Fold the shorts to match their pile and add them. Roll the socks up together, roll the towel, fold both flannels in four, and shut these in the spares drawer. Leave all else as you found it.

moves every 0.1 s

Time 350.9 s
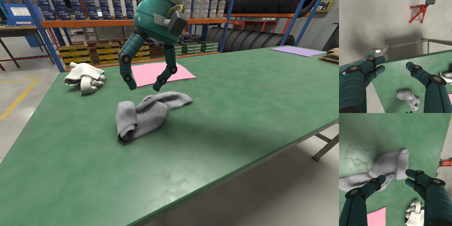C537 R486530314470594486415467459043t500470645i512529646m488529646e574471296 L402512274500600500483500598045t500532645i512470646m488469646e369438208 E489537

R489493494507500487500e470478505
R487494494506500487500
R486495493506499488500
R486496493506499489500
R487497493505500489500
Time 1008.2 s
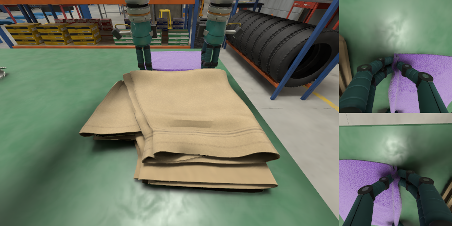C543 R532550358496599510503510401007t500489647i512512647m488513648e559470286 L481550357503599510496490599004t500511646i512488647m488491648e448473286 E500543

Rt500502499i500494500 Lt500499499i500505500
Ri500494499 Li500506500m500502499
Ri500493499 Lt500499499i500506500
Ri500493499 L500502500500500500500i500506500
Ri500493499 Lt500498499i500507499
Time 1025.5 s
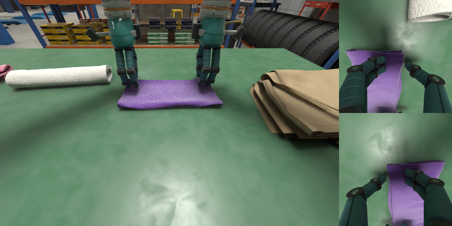C543 R525547337497600497505497400041t500471646i512528647m488528647e568458285 L472547335503600497495503600040t500530646i512472647m488472646e424462285 E500543

R500501509507500500500e499494500 L500501509507500500500
R499499507506500501500 L500499506506500500500
R499492503 L500492503
R501486500 L500485501e500487500
R501479497 L500479497e498483499
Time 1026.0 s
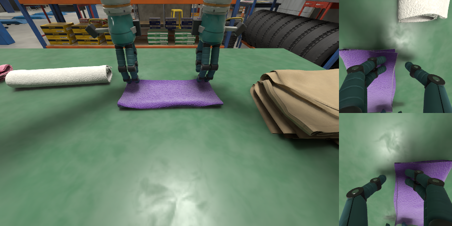C543 R525544340496600505505505400041t500471646i512528647m488528647e569454285 L473544338503600505495495600040t500530646i512472647m488472646e423458285 E500543

R501476491498500499500 L500476491498500500500
R501477485497500499500 L501477485497500500500
R501482482 L501482482
R501490488498500500500 L501490487499500500500
R501497496
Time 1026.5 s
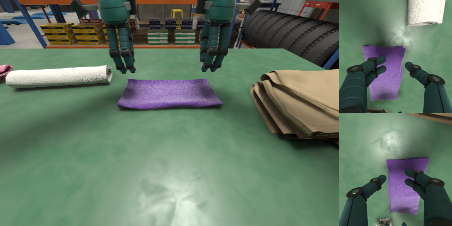C543 R525534333497600502505502400041t500471646i512528647m488528647e573445283 L473534331503600503495497600040t500530646i512472647m488472646e419450283 E500543

L500500500499500500500
hold
hold
hold
R497498499501504500500t500496500i500503500m500503500 L495498499
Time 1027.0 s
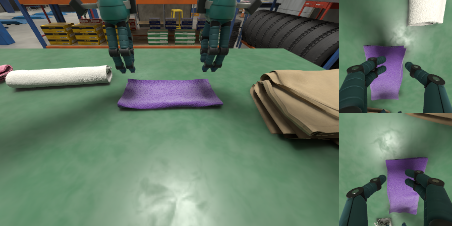C543 R525534333497600501505502400041t500471646i512528647m488528647e573445283 L473534331503600502495498600040t500530646i512472647m488472646e419450283 E500543

R494497498501509500500 L489495497
R493496498500511500500t500497500 L485493496
R492496498500511500500 L485493496
R491496498501512499500 L485493495
R490497497501513499500 L484492494
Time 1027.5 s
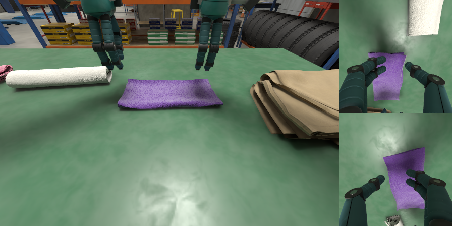C543 R521532332498600503485503401047t500468646i512531647m488531647e570443282 L465530329503600502495498600040t500530646i512472647m488472646e412447280 E500543

R489497497501513500500 L482492494
R488497497500514500500 L482492493
R487498496500514500500 L482492492
R486499496501514500500 L481492492
R485498497501515499500 L480492491
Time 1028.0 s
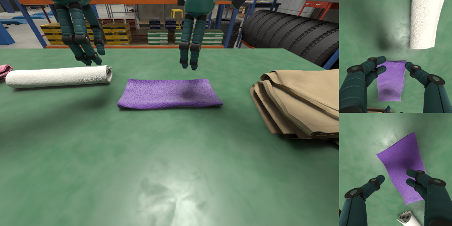C543 R514530330499600505459504409047t500468646i512531647m488531647e565440283 L455526325503600502495498600040t500530646i512472647m488472646e402444275 E500543

R484498497501515499500 L480492490
R484499496501516500500 L479493490
R483499496501516500500 L479493489
R482500496501516500500 L480493489
R482500496501516500500 L479493489
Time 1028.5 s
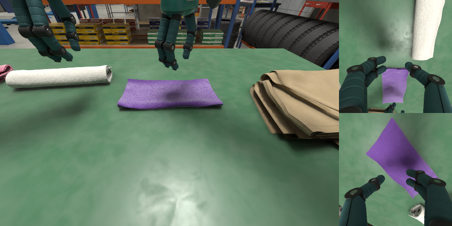C543 R505530328502600506434506425047t500468646i512531647m488531647e556439283 L444522319503600502495498600040t500530646i512472647m488472646e392441268 E500543

R482500496501515500500 L479494488
R481500496501515499500 L479494488
R480502496500516499500 L480494488e486493484
R480503496500516500500e477501497 L480495487
R480504496501515500500 L481495486
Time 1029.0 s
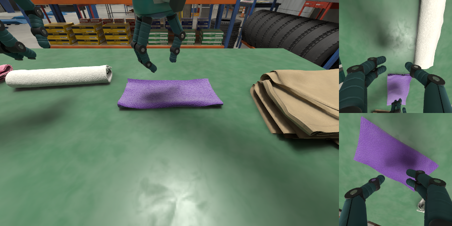C543 R494531326505600506415507449047t500468646i512531647m488531647e544439282 L432518313503600502495498600040t500530646i512472647m488472646e383438258 E500543

R478505496502514500500 L480495485
R478508496501514500500 L481496485
R478509496500514500500 L482497485
R478509496501513500500 L482496486
R478509496501513500500 L483496486
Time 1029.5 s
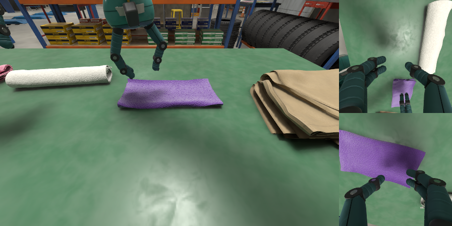C543 R482535324507600506404508474047t500468646i512531647m488531647e531444280 L422516304503600502495498600040t500530646i512472647m488472646e375437247 E500543

R479509496501512500500 L484497486
R480509496501511500500 L485498486
R481508497501510500500 L486498487
R483508497500509500500 L488498489
R490505498500506500500 L493499493
